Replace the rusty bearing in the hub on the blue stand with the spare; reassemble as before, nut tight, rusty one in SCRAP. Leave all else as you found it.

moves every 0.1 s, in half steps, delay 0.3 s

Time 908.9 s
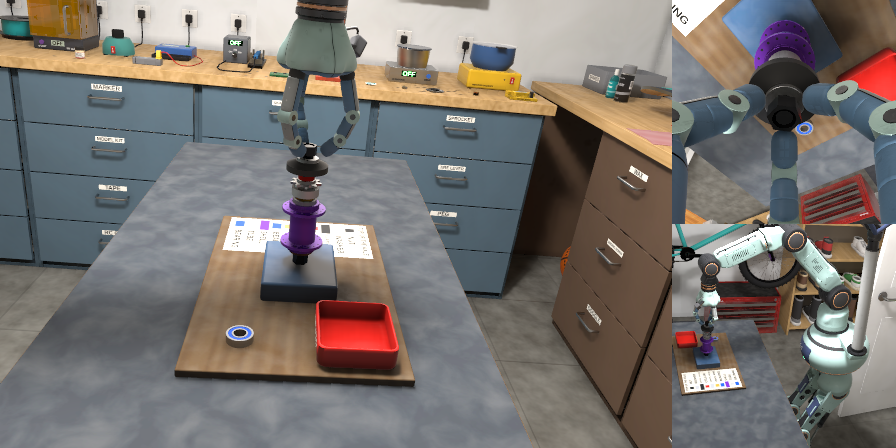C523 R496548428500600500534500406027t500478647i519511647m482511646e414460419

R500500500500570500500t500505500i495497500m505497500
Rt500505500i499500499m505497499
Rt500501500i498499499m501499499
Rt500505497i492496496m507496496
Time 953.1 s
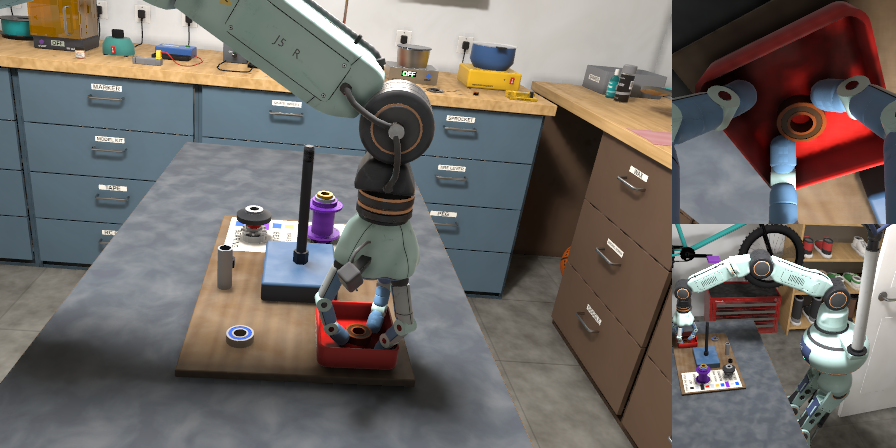C523 R517593391500600499440501580039t500472647i524514646m477513646e438497402

R497448500i500499500m499500500
R479442498500502500500m501499500
R456450498t500501500m500499500
R424472499501504502500t500505499i495497499m505497499
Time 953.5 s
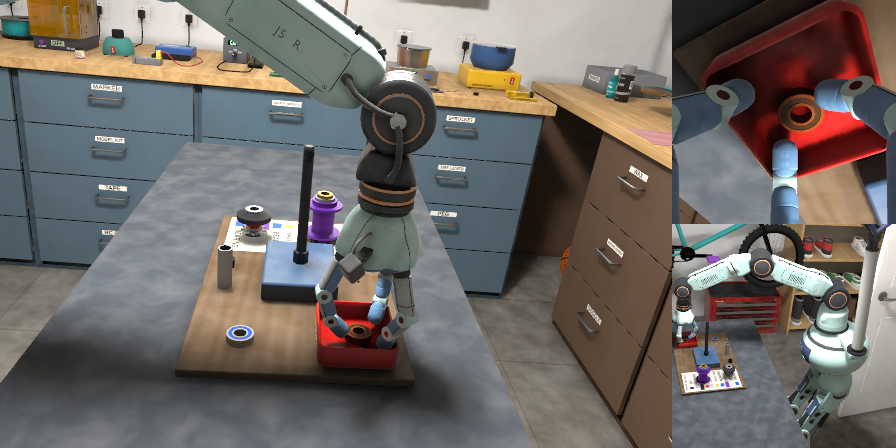C523 R517589391500600499440501580043t500471647i525515646m474516647e437495402

R399496499501506502500t500501500i499500500m500499500
R388506497500506500500m501499500
R390506497500506500500
R413506498
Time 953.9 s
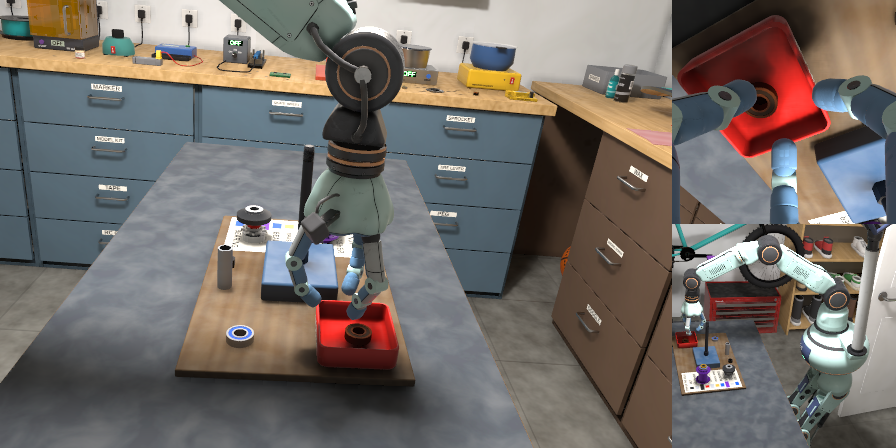C523 R505581391500600500442500581039t500473646i524513646m476514646e431481402

R439506499500502503500
R467504500500502503500
R487502500
hold
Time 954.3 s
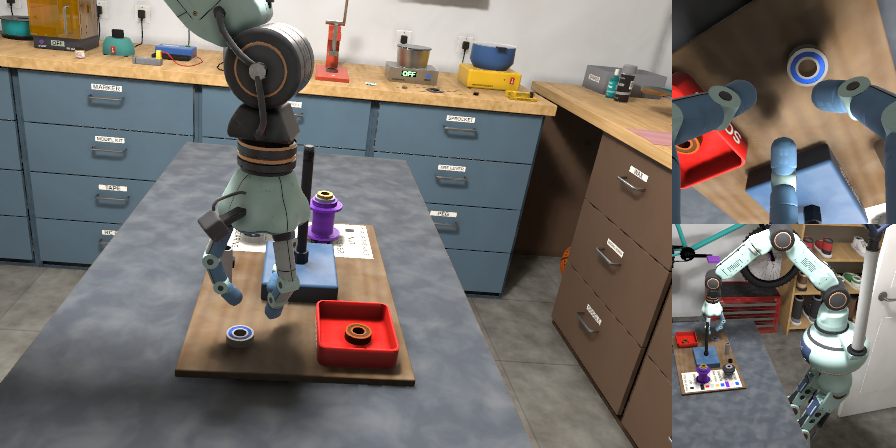C523 R484582390501600500445501584040t500472647i524514646m475514646e419465402

hold
hold
R499518498
R496536498
R496542498
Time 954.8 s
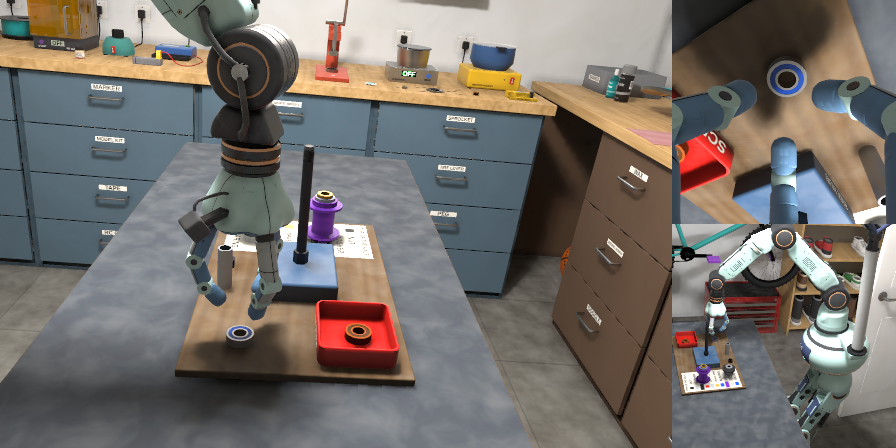C523 R482583390500600500446501584040t500472647i524514646m475514646e417463402

R497536500
R497530500
R500524500
hold
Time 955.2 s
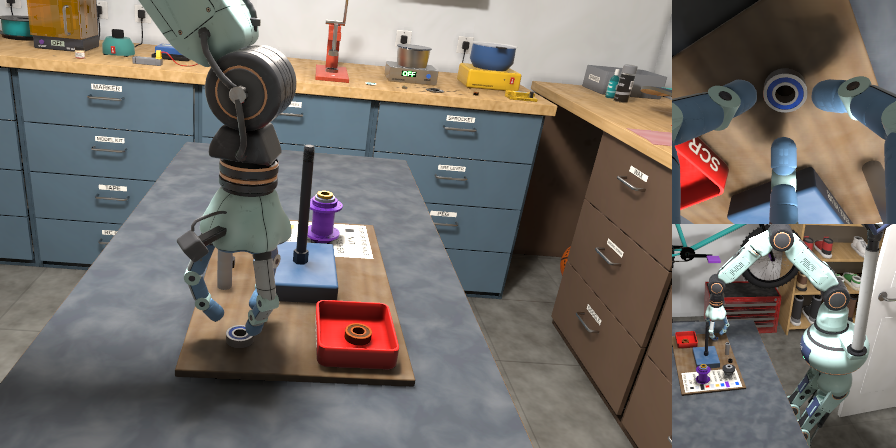C523 R481589390500600500446500584040t500472647i524514646m475514646e420466402

R500504500
hold
Rt500505500i496498500m504498500
hold
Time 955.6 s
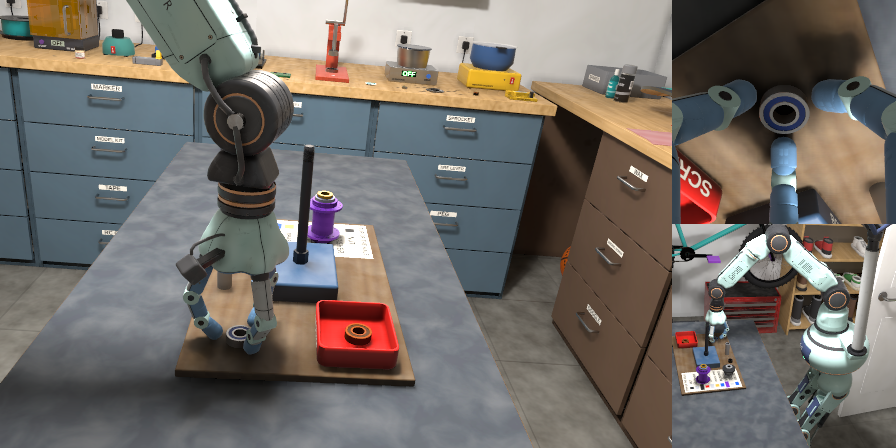C523 R481594390500600500446500584040t500472647i524514646m475514646e422469401

Rt500505500i496498500m504498500
Rt500505500i496498500m504498500
Rt500505500i496498500m504498500
Rt500501500i500499500m504498500
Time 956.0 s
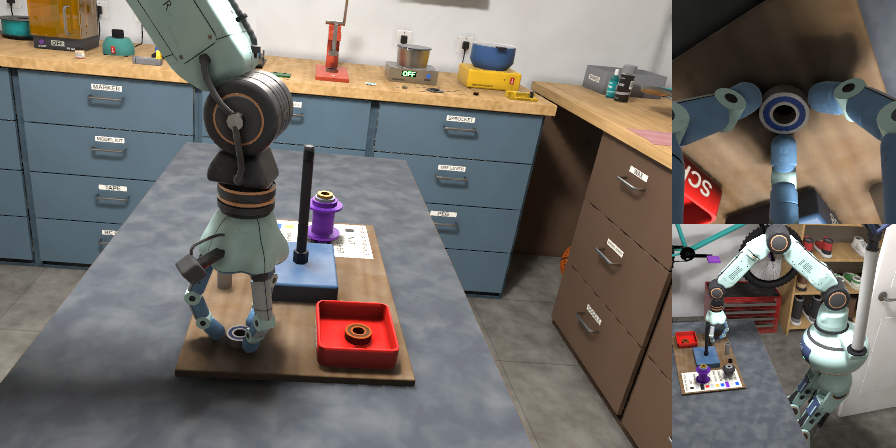C523 R481594390500600500446500584033t500476647i521513646m478512647e422469401

Rt500503498i497497498m503498498
Rt500504497i495496497m505497497
Rt500505498
Ri495498498
Rt500504499
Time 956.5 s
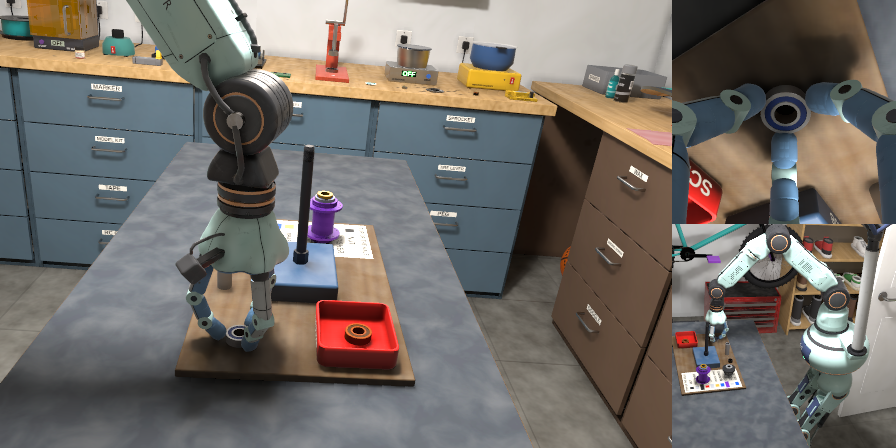C523 R481594390500600500446500584029t500478647i520512647m481511647e422469401

hold
hold
R500482500
R500462500
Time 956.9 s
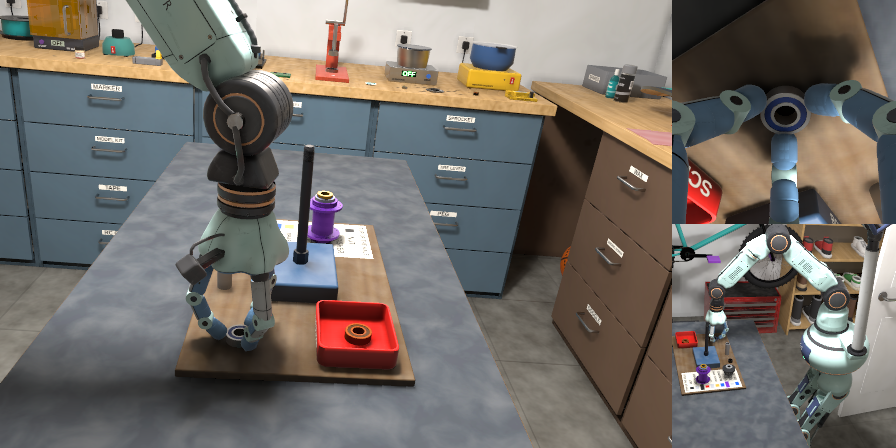C523 R481594390500600500446500584028t500479647i520512646m481511646e422469401

R500436500
R502416499
R502402499
R500400500
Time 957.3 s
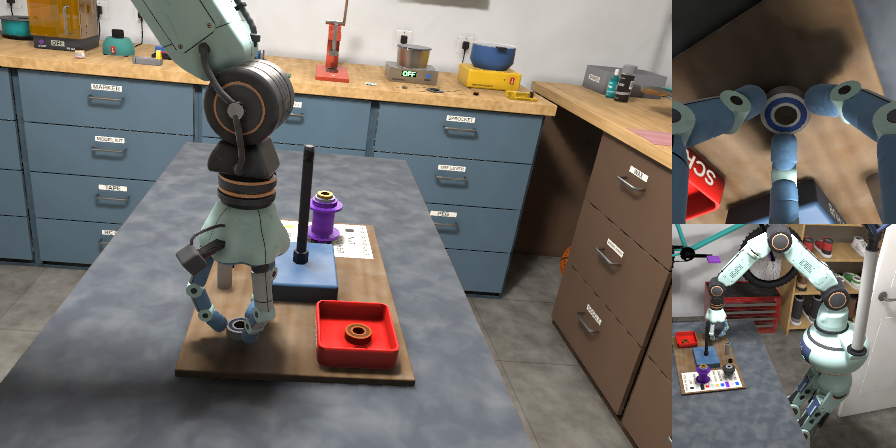C523 R481590390500600500446500584028t500479647i520512646m481511646e420467402

R501398502
R505398506
R508402521
R516410538
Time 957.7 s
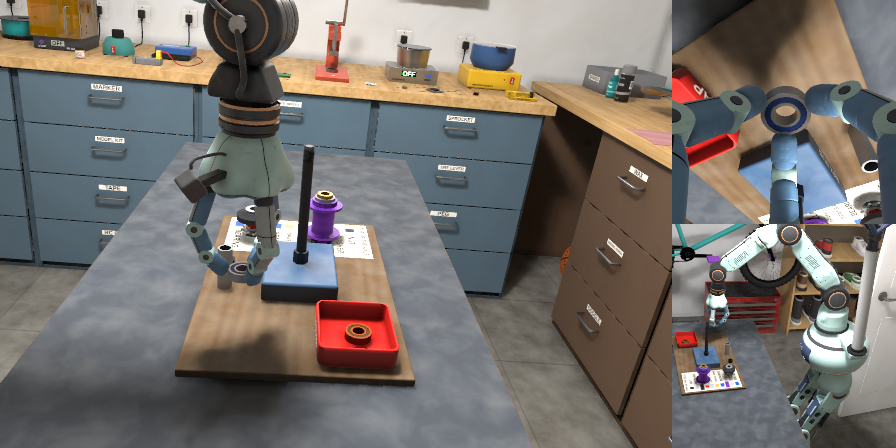C523 R481570390500600500446501584028t500479647i520512646m481511646e411458403

R526430561
R533452578
R537474590
R538490594
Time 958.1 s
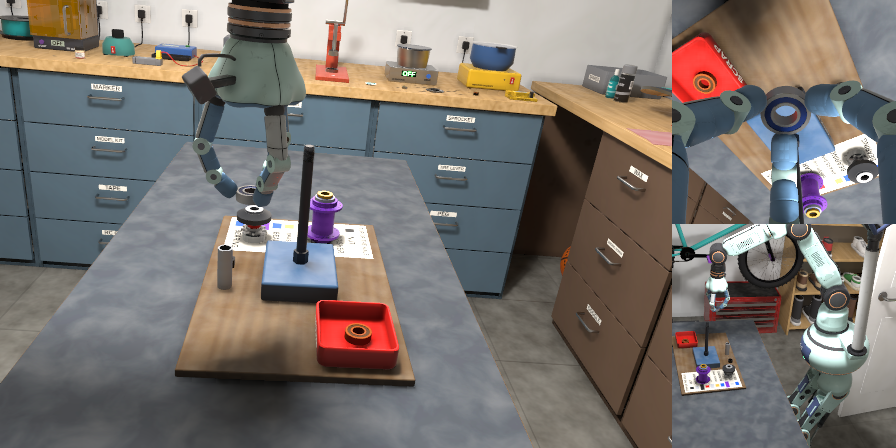C523 R482549394501600500446501584028t500479647i520512646m481511646e404452406

R537500592
R534504585
R528504567
R518502544
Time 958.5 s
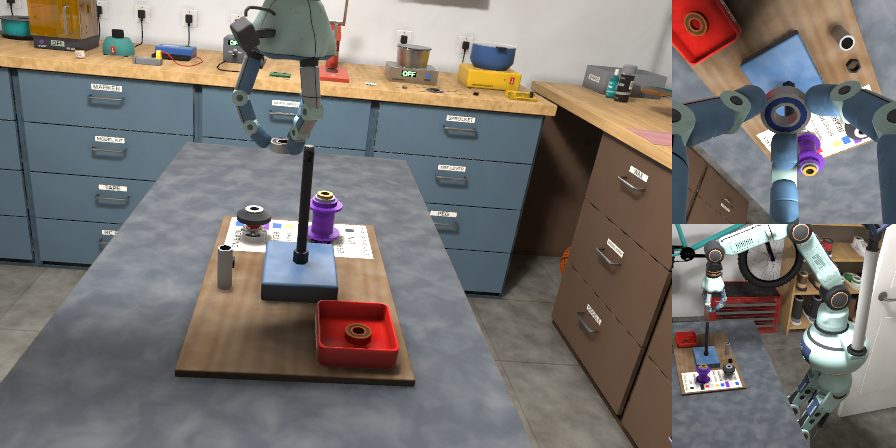C523 R490542413500600499446500584028t500479647i520512646m481511646e407454413

R510500523
R503500508
hold
hold
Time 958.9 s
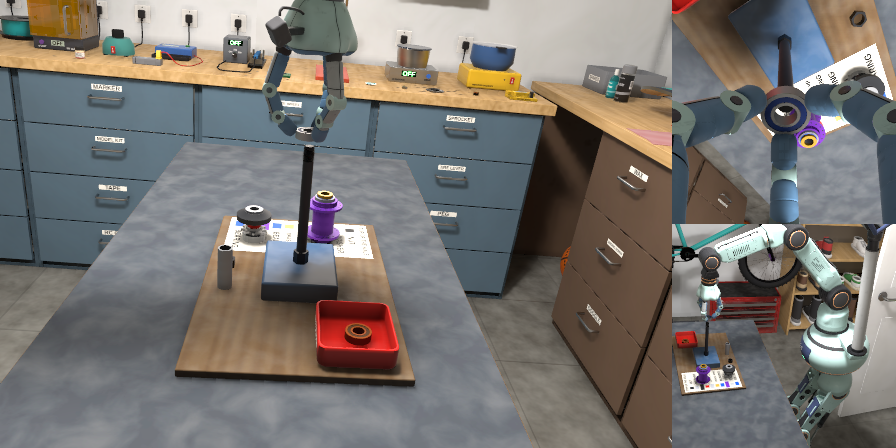C523 R495542427500600499446500584028t500479647i520512646m481511646e412458419

R500508497
R500516497
R502518499
R500516500t500503499i497497499m503498499
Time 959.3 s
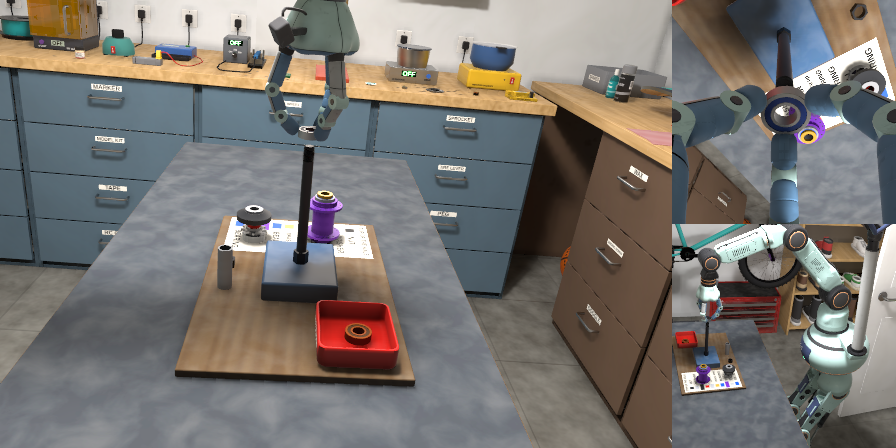C523 R496543428500600500446500584028t500479647i520512646m481511646e413459419

Rt500501500i499499500m501499500
R500504500t500499500i501501500m499501500
Rt500497500i503502500m497502500
Rt500496500i503502500m497502500
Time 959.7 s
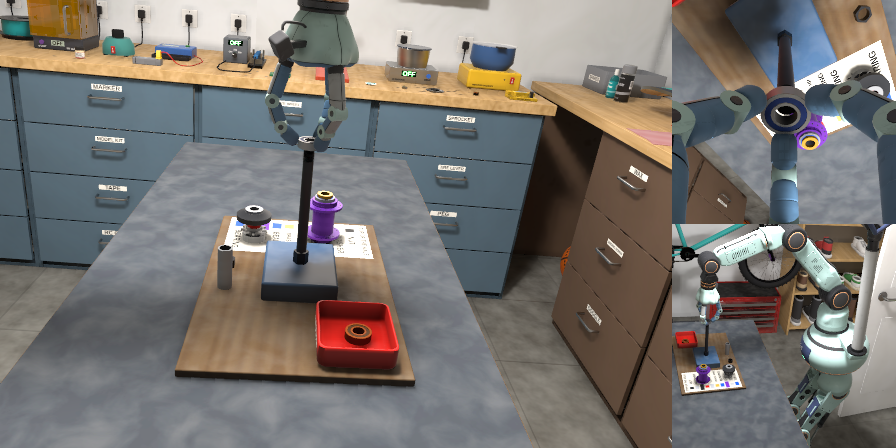C523 R496546428500600500446500584028t500479647i520512646m481511646e414459419

hold
Rt500497500
R500498500
R500490500
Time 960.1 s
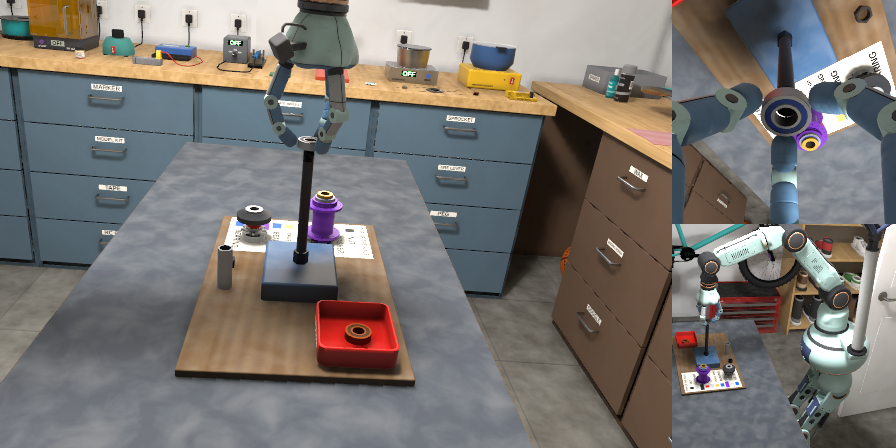C523 R496546428500600500446500584035t500476647i522513646m478513646e414459419

R498482501
R498482501
R500488500t500506500i495497500m505497500
R500494500500502500500t500504499i496497499m504497499
Rt500515494i482489491m518489491
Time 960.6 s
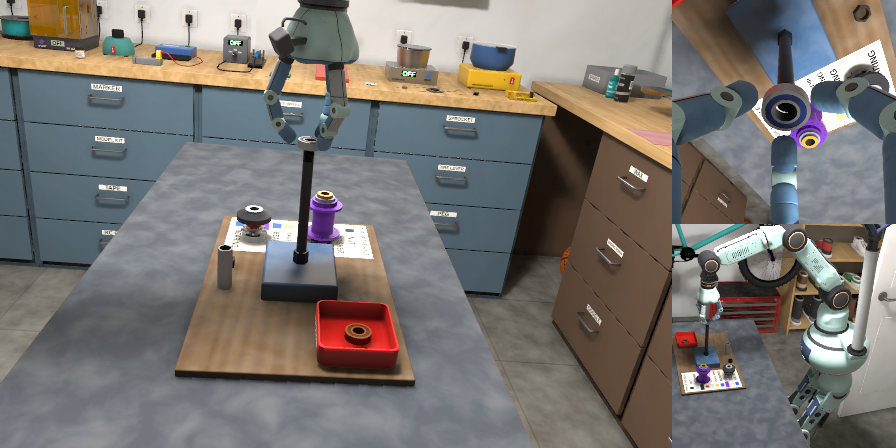C523 R496545428500600500446500584037t500473647i523514647m477513647e413459419

Rt500505500i496497500m504498500
hold
Rt500498503i503502504m497502504
Rt500504498i495497498m505497498
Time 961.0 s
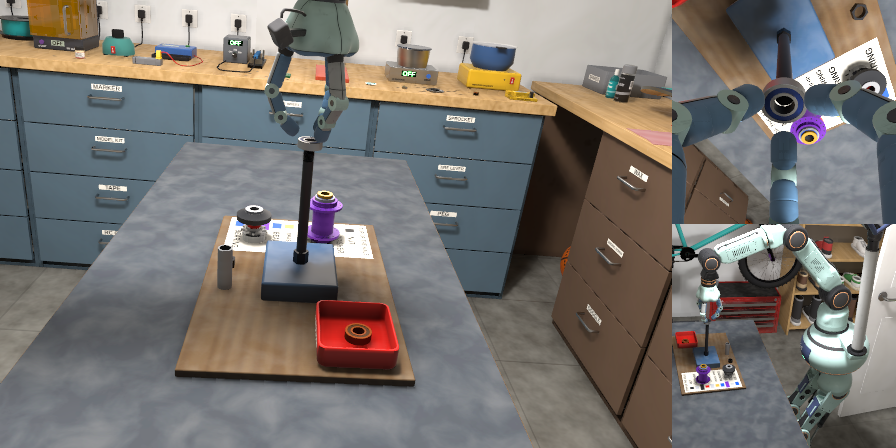C523 R496543428500600500446500584024t500479645i517510645m483510645e413459419

Rt500518490i478487486m522487486
Rt500505499i495497498m505497498
Rt500509496i489494493m511494493
Rt500494504i505504504m495504504
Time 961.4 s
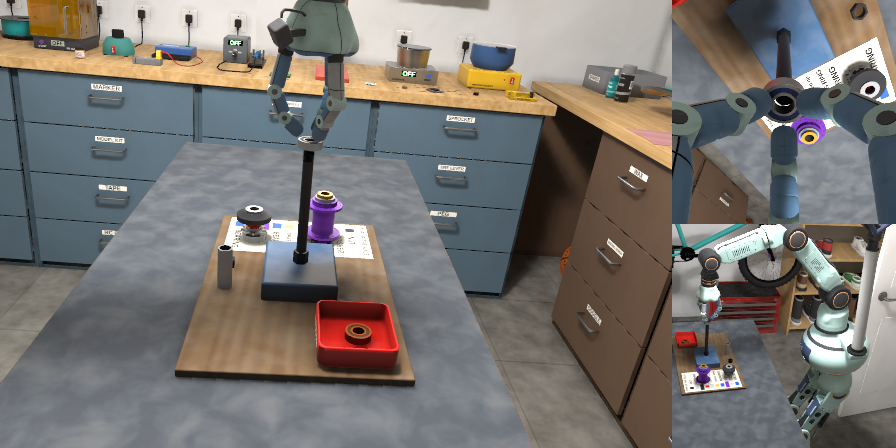C523 R496543428500600500446500584017t500483646i514508646m486508646e413459419

Rt500493504i507505505m493505505
Rt500493504
hold
Rt500499500
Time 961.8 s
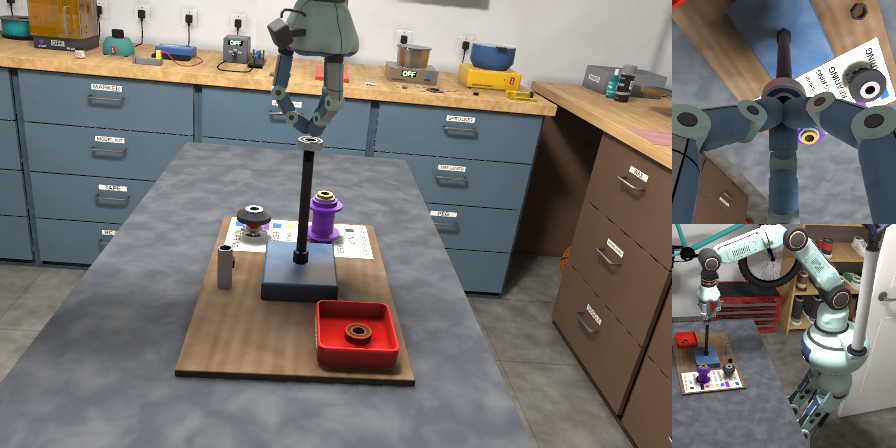C523 R496543428500600500446500584000t500491643i506503642m494503642e413459419

hold
R500506500
R500514500
R500518500
R500522500m499500500
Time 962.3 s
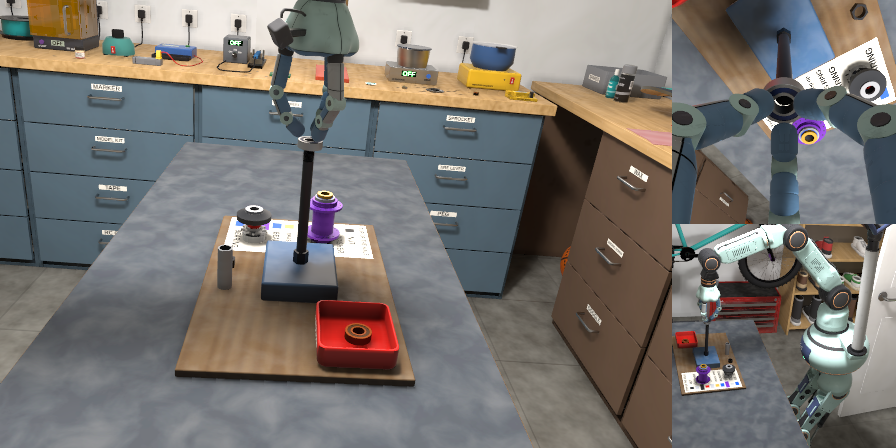C523 R496543428500600500446500584015t500484647i513508647m487508647e413459419

R502528499
R502532499
R502534499m498500501
R502538499i501501500
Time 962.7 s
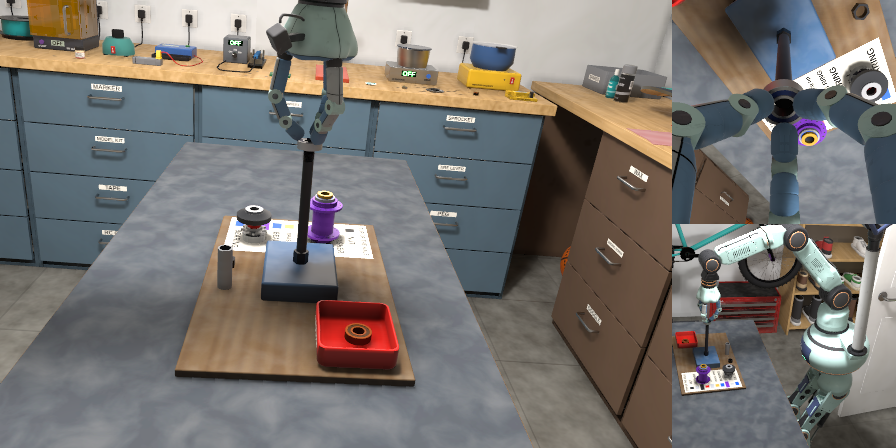C523 R496544429501600500446500584015t500484646i514508646m487508646e413459419

R500540500i501501501
R500540500m498501502
R500530500t500499501i502502502
hold
